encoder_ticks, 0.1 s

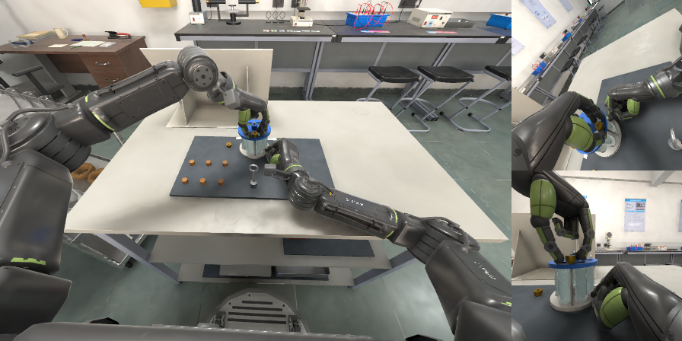R joints 49 33 -71 115 -20 -61 115, 547 -18 876, 62 54 -57, 78 -32 54, 0, tips 21 44 81, 17 51 125, 6 43 74, -10 41 66, -22 39 60. L joints 91 32 -76 93 88 -63 5, 526 25 964, 5 -7 -100, -56 83 -9, 21, tips 15 -29 124, 24 -65 126, 6 -65 125, -10 -41 63, -22 -40 57. Torso joints 308. Base. Head 2 48. Camera 95 5 1275, 67 3 -74, 4 -100 0
2602,2428,1239,3359,1824,1351,3356,0,21,44,81,17,51,125,6,43,74,-10,41,66,-22,39,60,3082,2410,1182,3101,3047,1335,2109,21,15,-29,124,24,-65,126,6,-65,125,-10,-41,63,-22,-40,57,308,0,0,2048,2075,2594

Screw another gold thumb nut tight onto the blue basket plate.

2602,2427,1238,3351,1830,1354,3356,0,21,45,80,16,54,125,6,43,74,-10,40,66,-22,39,61,3151,2400,1102,3174,2884,1306,2479,21,15,-29,124,25,-65,125,6,-65,125,-10,-40,65,-22,-40,58,307,0,0,2048,2074,2594
